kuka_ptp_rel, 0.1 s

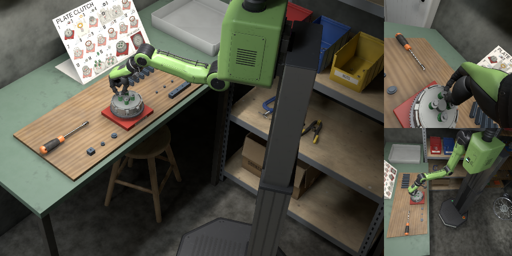R joints 9 3 93 -65 5, 543 -183 977, 0 0 -100, 100 -9 0, 0, tips 10 37 123, 19 56 125, 7 45 77, -10 41 68. Torso joints 928. Base. Camera -66 1321 2317, 15 -71 -69, -97 -24 4

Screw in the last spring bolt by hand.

PTP_REL {A1 0.04, A2 -0.05, A3 -0.05, A4 0.00, A5 -0.04}
SET_thumb({thumb_x 1.4, thumb_y 0.3, thumb_z 0.8})
